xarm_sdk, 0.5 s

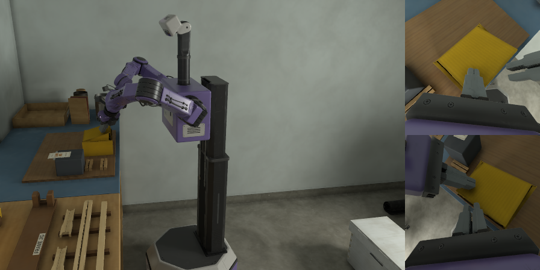R 399 -83 163, 36 49 -79, 66 -74 -16, 9. L 451 -28 136, 30 -50 -81, -86 -52 0, 0. Base. Camera 522 1765 741, -29 -89 -34, -95 30 2
right.set_servo_cartesian([398.6, -83.3, 162.8, -168.8, -36.1, 35.2])
right.set_gripper_position(80)
left.set_servo_cartesian([450.9, -28.4, 135.6, 180.0, -35.9, -58.8])
left.set_gripper_position(0)
base.move(0.0, 0.0, 0.0)

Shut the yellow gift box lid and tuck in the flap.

right.set_servo_cartesian([497.8, -75.1, 201.2, -135.4, -31.9, -6.1])
right.set_gripper_position(72)
left.set_servo_cartesian([444.2, -28.0, 109.3, 179.9, -35.8, -58.8])
left.set_gripper_position(45)
